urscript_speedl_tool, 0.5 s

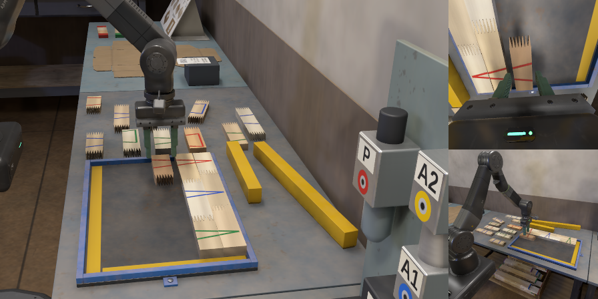R -137 558 1230, 0 100 0, -98 0 -18, 48. Base. Camera 619, 1 41 91, 100 -2 0

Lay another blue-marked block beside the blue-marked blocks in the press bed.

speedl(in_tool([-0.223, 0.050, -0.054, 0.00, 0.00, 0.02]), a=5)
rq_move(123)
set_base([0.000, 0.000, 0.000])
